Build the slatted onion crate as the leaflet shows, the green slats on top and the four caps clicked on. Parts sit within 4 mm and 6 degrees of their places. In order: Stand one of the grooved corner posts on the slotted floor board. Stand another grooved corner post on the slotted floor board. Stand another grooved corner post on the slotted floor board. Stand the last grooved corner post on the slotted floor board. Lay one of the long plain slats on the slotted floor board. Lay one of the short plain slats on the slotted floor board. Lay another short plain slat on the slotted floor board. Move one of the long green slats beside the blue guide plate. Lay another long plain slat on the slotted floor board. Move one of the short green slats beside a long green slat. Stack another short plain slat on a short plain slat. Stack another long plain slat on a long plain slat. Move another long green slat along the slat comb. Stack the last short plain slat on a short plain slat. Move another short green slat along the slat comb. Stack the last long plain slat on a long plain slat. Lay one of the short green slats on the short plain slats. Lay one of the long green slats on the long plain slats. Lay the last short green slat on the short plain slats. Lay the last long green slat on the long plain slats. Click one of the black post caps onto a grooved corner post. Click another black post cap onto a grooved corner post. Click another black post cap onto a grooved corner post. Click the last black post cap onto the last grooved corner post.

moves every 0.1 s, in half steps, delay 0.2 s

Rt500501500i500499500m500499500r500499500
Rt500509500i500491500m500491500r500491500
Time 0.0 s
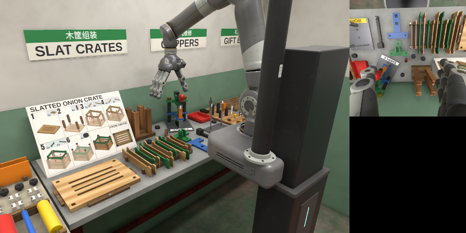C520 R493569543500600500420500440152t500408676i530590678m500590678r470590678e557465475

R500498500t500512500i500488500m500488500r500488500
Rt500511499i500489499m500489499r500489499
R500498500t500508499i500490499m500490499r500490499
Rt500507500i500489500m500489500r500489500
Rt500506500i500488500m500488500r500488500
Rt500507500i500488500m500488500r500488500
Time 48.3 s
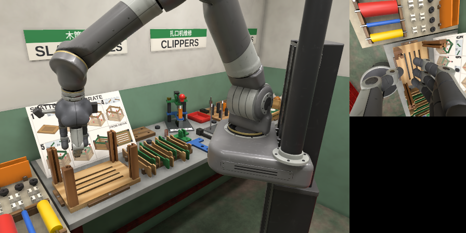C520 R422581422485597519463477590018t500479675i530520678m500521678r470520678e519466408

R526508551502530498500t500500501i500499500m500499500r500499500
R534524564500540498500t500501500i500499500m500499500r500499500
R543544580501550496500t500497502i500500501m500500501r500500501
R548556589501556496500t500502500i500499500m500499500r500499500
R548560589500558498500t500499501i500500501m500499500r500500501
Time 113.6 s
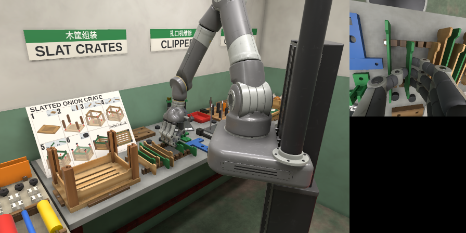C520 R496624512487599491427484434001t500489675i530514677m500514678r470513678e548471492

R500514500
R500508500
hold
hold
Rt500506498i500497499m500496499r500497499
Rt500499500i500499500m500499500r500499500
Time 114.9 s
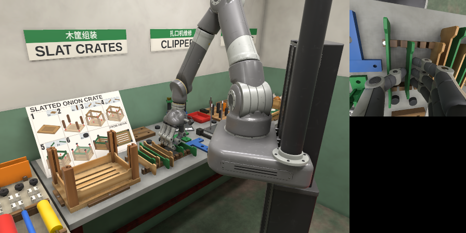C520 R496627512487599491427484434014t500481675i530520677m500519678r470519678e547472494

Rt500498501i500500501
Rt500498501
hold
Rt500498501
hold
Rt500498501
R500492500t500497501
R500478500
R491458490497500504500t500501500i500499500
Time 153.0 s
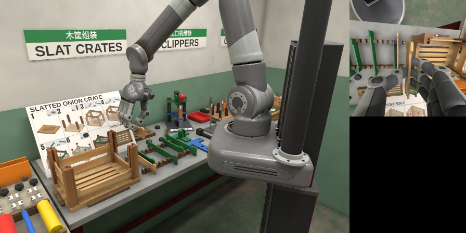C520 R455583474488599491426485435001t500489675i530513677m500513677r470513677e538457455

R474508475
R482518485
R491524492
R496518497
hold
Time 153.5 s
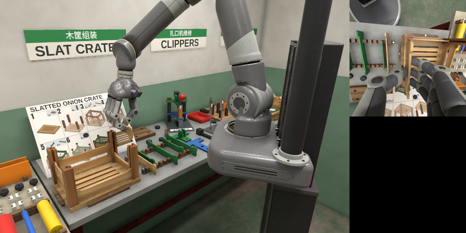C520 R447584467488599490426485435001t500489675i530513677m500513677r470513677e533458457

hold
R500504498497500504500
R500510500493500507500
R500514500493500507500
R500518500495502505500
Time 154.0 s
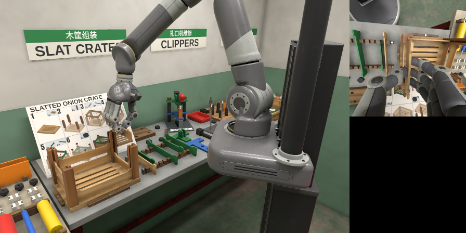C520 R446586466487598488426482435001t500489675i530513677m500513677r470513677e533459458

R500520500
R500520500
R500512500
hold
hold
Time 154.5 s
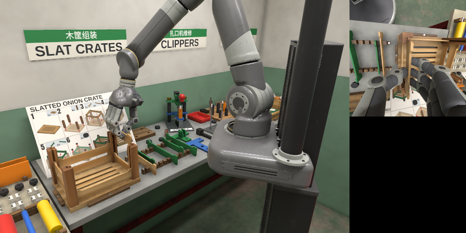C520 R446591466484598485426478437001t500489675i530513677m500513677r470513677e531460460

R500512500
R500530500
R500552500
R500566500
R500568500
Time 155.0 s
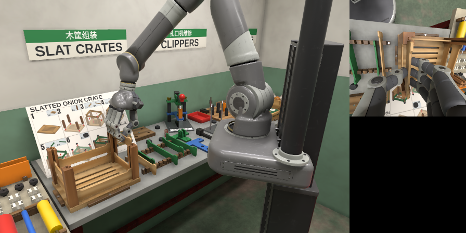C520 R446596466484598485426478436001t500489675i530513677m500513677r470513677e528462464

R500558500
R500540500
R500524500
R500510500
hold
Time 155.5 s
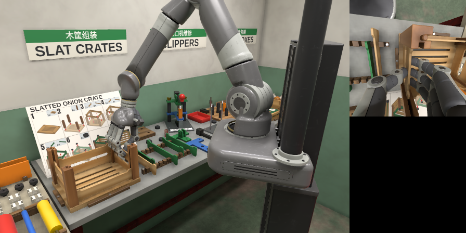C520 R446611466484598485426478436001t500489675i530513677m500513677r470513677e519467470

hold
Rt500509496i500495498m500495499r500496499
Rt500503499i500498500m500498500r500498500
R500498500t500499500i500501500m500501500r500501500
Rt500498500i500502500m500502500r500502500
Rt500497500i500503500m500503500r500503500
Rt500496500i500504500m500504500r500504500
Rt500491500i500505500m500505500r500505500
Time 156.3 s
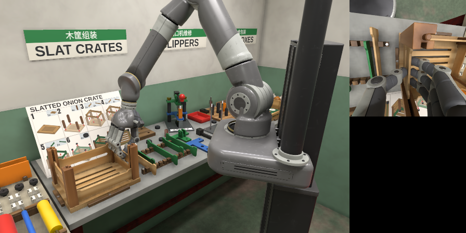C520 R446612466483598486426478436005t500487675i530515678m500515678r470515678e519467469

Rt500493500i500503500m500503500r500503500
Ri500502500
R500488500
R502472500t500501500i500499500m500499500r500499500
R506462503t500501500i500499500
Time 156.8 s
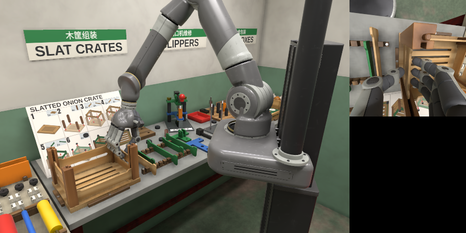C520 R446611466484598485426478436017t500479675i530519678m500519678r470520678e520467469

R511460510t500500501
R521470520498498502500t500501500m500499500
R533486532497498504500t500507498i500496499m500496499r500496499
R549512549497500504500t500501500i500501500m500500501r500501500
R561538559495500505500t500505498i500498499m500498499r500498499
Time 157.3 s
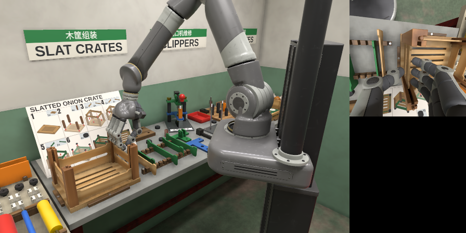C520 R450602469482597485427477436015t500480676i530519678m500518678r470519678e529463467

R565554561495500505500t500499500i500501500m500501500r500501500
R561558559495500505500t500504499i500498500m500497499r500497500
R542554537t500508497i500495499m500495499r500495499
R519544517t500511496i500493498m500493498r500494498
R505526505t500496502i500501501m500502501r500501501
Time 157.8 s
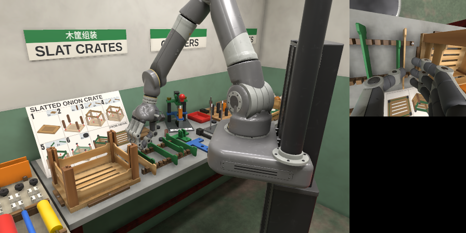C520 R466614485478596481428470437008t500484674i530517677m500516677r470517677e535468483

hold
R500500500i500504502
hold
hold
hold
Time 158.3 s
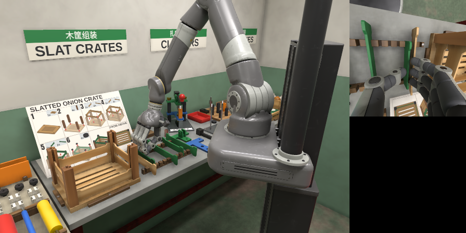C520 R467619486478596481428471437010t500483675i530516678m500516678r470516678e533469485

R500510500
R500522500
R500526500
R502524500
R502520500
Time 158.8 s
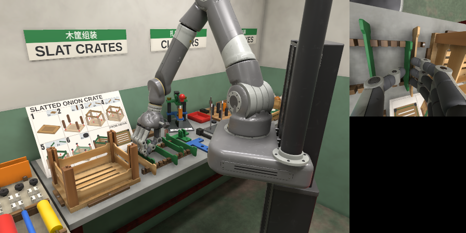C520 R467622486478596481428471437011t500482676i530517678m500517678r470516678e531472488

R500518500500498502500
R498510500
R500504498500500500500
R498504498t500505500
hold
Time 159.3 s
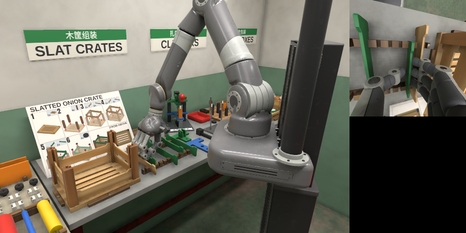C520 R467626486477595480429470436011t500482676i530516678m500516678r470516678e530474491

hold
Rt500505500
Rt500505500
Rt500500499
Rt500503498i500498499m500498499r500498499
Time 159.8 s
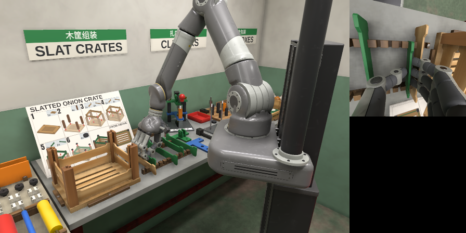C520 R467626486477595480429470437005t500488676i530516678m500516678r470516678e530474491

Rt500507496i500495498m500495498r500495498
Rt500512495i500493498m500493498r500493498
Rt500512495
Rt500511495
Ri500494498
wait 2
R498498498
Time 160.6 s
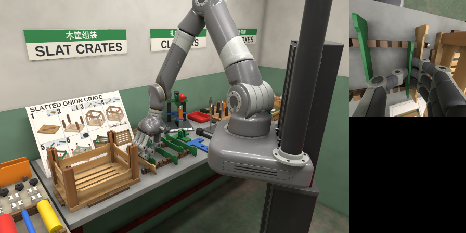C520 R467626486477595481429470437001t500490675i530514677m500514677r470514677e530474491

R498492498502500498500
R497488495505500495500
R497484495505500493500
R496482497508500491500
R498478500510500489500
R500470500510500489500
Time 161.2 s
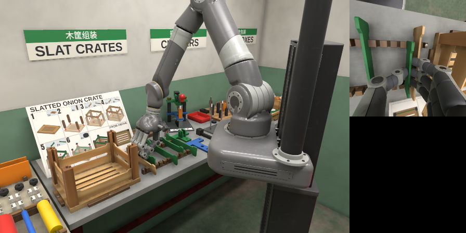C520 R466623485482597485427476436001t500490675i530514677m500514677r470514678e527470483

R506466503508500491500
R518478513
R525496522
R519510519
R511518510
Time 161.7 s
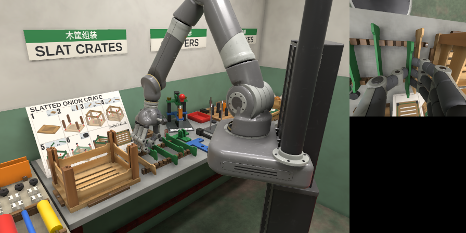C520 R469617488488599490426484435001t500490675i530514677m500514677r470514678e528466475

R504514503
hold
hold
hold
R498504498500500502500
R496508497497500504500
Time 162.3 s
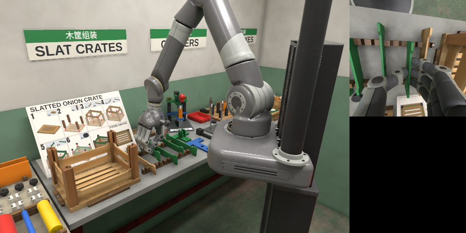C520 R471620489488599490426484435001t500490675i530514677m500514677r470514678e527467477

R498508500
R500506502
R500504500
hold
R500504500
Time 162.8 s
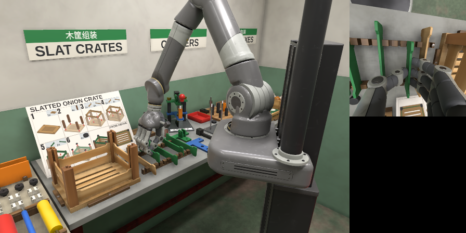C520 R470622489486598489426482435001t500490675i530514677m500514677r470514678e527468479

R500508500
R500512500
R500514500
R500516500
R500514500
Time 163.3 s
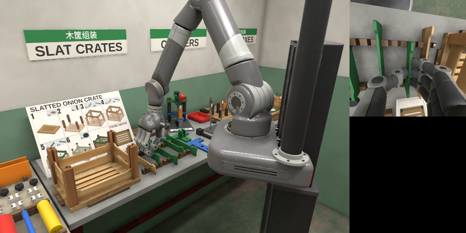C520 R470624489486598489426482435001t500490675i530514677m500514677r470514678e525470481

R500508500
hold
hold
Rt500505498i500497499m500497499r500497499
Rt500501500i500499500m500499500r500499500
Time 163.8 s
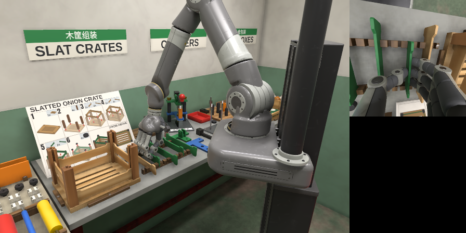C520 R470626489486598489426482435001t500490675i530514677m500514677r470514678e524471482

Rt500498500i500502500m500502500r500502500
Rt500497500i500503500m500503500r500503500
Rt500496500i500504500m500504500r500504500
Rt500492500i500505500m500505500r500505500
Rt500492500i500503500m500503500r500503500
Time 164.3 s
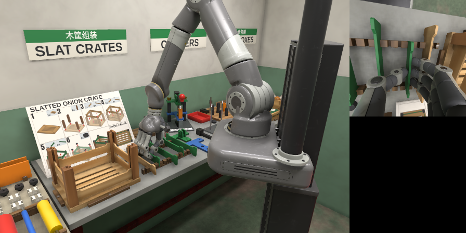C520 R470626489486598489426482435007t500487675i530517678m500517678r470517678e524471482

Ri500501500
hold
hold
Rt500499500
hold
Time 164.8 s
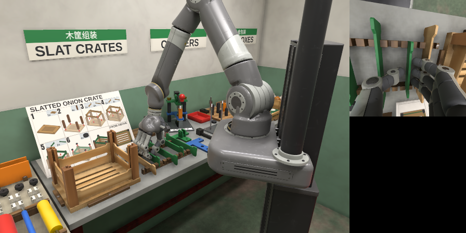C520 R470626489486598489426482435018t500479675i530520678m500520678r470520678e524471482

hold
R500486500
R498470498t500503500i500497500m500497500r500497500
R488454488503500496500t500501500i500499500m500499500r500499500
R475446478505500493500t500505498i500498499m500497499r500497499
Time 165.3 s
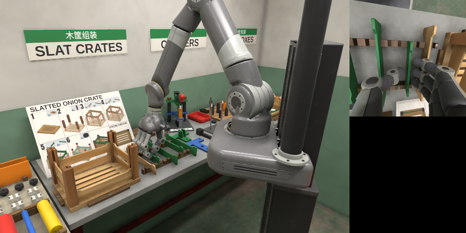C520 R470623489486598489426482435017t500479675i530519678m500520678r470520678e526469480

R468454472508502491500t500500501i500501500m500501500r500499500
R470472473508502491500t500505499i500498500m500498500r500497500
R475496480505500493500t500509497i500495499m500495499r500495499
R482516485503498494500t500499500i500501500m500501500r500501500
R491526492503500496500t500503500i500498500m500498500r500498500
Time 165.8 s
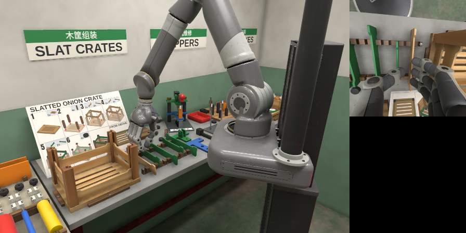C520 R463614483493600495425491435009t500484674i530517677m500517677r470516677e523465467

R496526497t500495502i500501501m500501501r500502501
R500516500t500497502
R500506500
hold
hold
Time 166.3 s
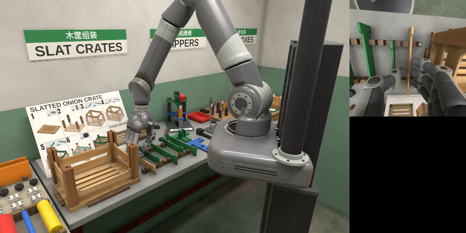C520 R462619482495600496425493435011t500482676i530517678m500517678r470516678e518468468

R500512500
R502522500498498500500
R500526500
R500524500
R500522500
R500518500
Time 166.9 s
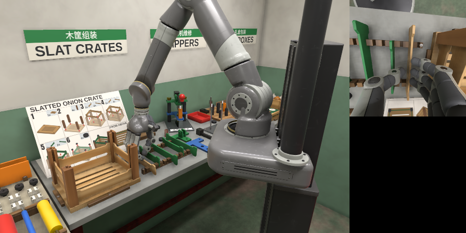C520 R462624482495600495425493434012t500482676i530517678m500517678r470516678e514470471

R502512500
hold
hold
Rt500503500i500496500m500496500r500496500
Rt500504500r500495500
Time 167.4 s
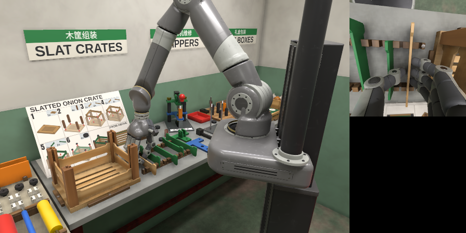C520 R462627482495600495425493434011t500482676i530517678m500517678r470516678e513472472

R500500500t500504500i500501500m500495500
Rt500504500i500501500m500501500r500501500
Rt500504501
Rt500504500
Rt500502499i500498499m500497499r500497499
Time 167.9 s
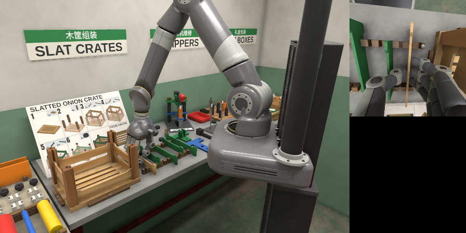C520 R462627482495600495425493434005t500487676i530516678m500515678r470515679e513472472

Rt500506496i500495498m500493498r500493498
Rt500510494i500493497m500491497r500491497
Rt500512494i500493498m500491497r500491497
hold
hold
R500486500
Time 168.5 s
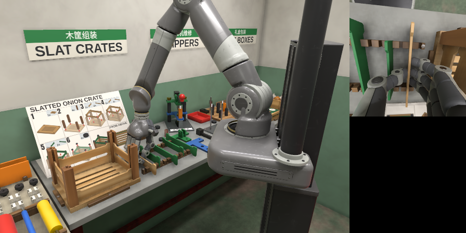C520 R462627482495600495425493434001t500490675i530514677m500514678r470514678e513472472

R498472498i500494498
R497462495
R495456493
R490436486
R486412475
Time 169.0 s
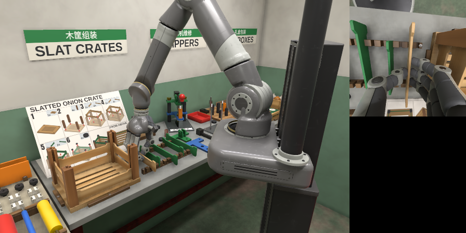C520 R461620481495600495425493434001t500490675i530514678m500514678r470513678e518468468

R484394465
R482388461
R481390458500504500500
R481400456500512500500
R478430452498528498500
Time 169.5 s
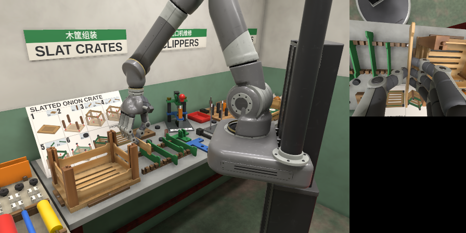C520 R457594473494600496425493434001t500490675i530514678m500514678r470513678e533458453

R476464449498544498500
R474488447498556500500
R473496443500564500500
R473498441500568500500
R471500440498568500500
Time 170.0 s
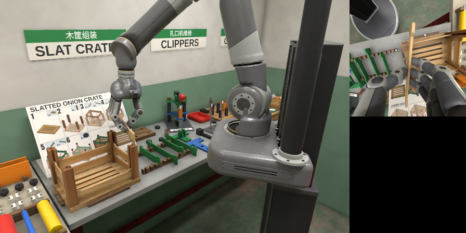C520 R451581459493600498406493467001t500490675i530514678m500514678r470513678e536456446

R473502443498568502500
R473500443500570502500
R473500441500570500500
R474502439500570500500
R477506445500564500500
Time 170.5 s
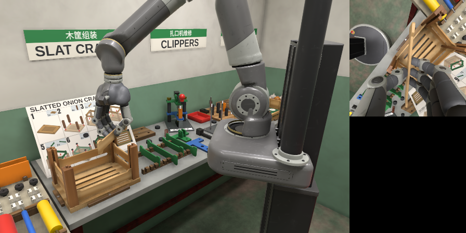C520 R443580442493600502406493533001t500490675i530514678m500514678r470513678e530458443

R479508456500554502500
R487514469498536502500
R492522485498520502500
R497518495500508500500t500510495i500493497
R500508498500502500500
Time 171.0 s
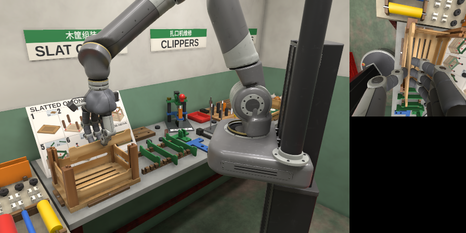C520 R438583430495600505432493573001t500490675i530514678m500514678r470513678e523460439

hold
hold
R500504502504500503500
R498512502506500503500
R498518500
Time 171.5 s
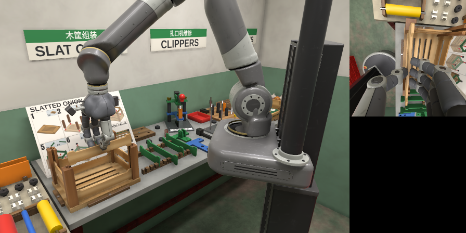C520 R438585430495600505434493575001t500489675i530514677m500513678r470513678e522460439

R498520500
R500512500
hold
hold
hold
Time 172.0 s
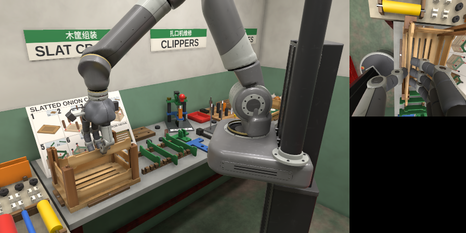C520 R438589430494600507434490574001t500489675i530514677m500513678r470513678e520461439

R500514502
R500530500
R500552500
R500566500
R502568502
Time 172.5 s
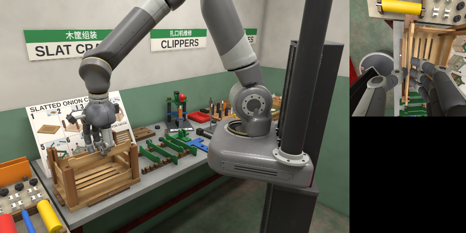C520 R437594430494600507434490574001t500489675i530514677m500513678r470513678e516463439

R502558502
R500540500
R500524498
R502512500
hold
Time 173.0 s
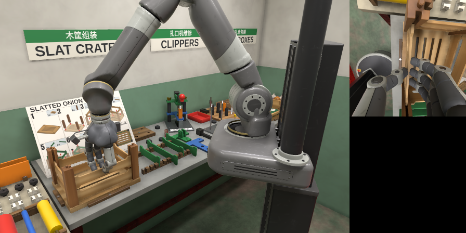C520 R437609430494600507434491574001t500489675i530514677m500513678r470513678e507468438

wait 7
Rt500510496i500494498m500492497r500492497
Rt500509496i500495498m500493497r500493497
R500500500t500504499i500498499m500497499r500497499
Rt500499500i500501500m500501500r500501500
R500498500t500498500i500502500m500502500r500502500
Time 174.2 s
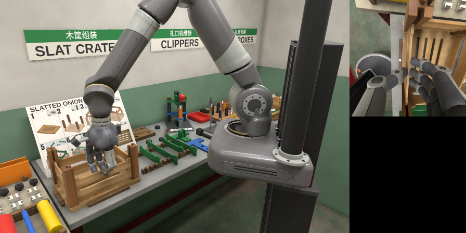C520 R438610430494600507434490574002t500489675i530514677m500514678r470513678e507468438

Rt500497500i500503500m500503500r500503500
R500498500t500496500i500504500m500504500r500504500
Rt500492500i500505500m500505500r500505500
Ri500503500m500503500
Rt500494501m500502500
Ri500500501
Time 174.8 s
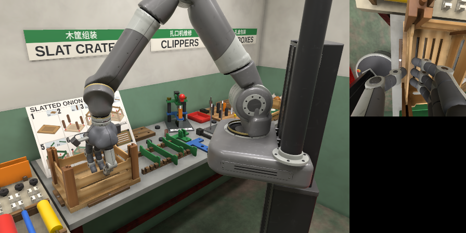C520 R438609430494600507434490574013t500483675i530519677m500519678r470519678e508468438

R500490500
R500474502500498500500t500501500m500499500r500498500
R503458519500488500500i500499500r500499500
R505450543500474500500t500506498i500497499m500497499r500497499
R509450566500458498500t500501500i500499500m500501500r500499500
